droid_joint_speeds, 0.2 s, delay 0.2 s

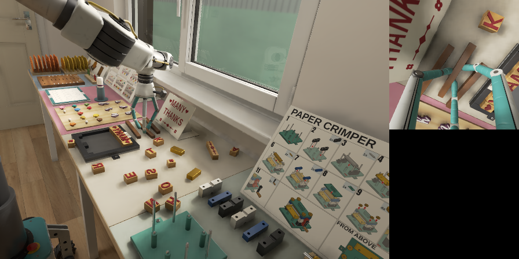R joints 56 11 -76 54 -121 76 42, 570 11 14, 0 0 -100, -100 -1 0, 30, tips 0 -11 201, 23 15 200, -23 15 200. Torso joints 477. Base. Camera 140 -860 495, 56 70 -44, 80 -59 9

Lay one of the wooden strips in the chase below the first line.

[0.00, 0.00, 0.00, 0.00, 0.00, 0.00, 0.00, 0.93, 0.000, 0.008, -0.003, 0.003, -0.006, -0.003, -0.003, -0.006, 0.001, 0.000, 0.000, 0.000, 0.00]
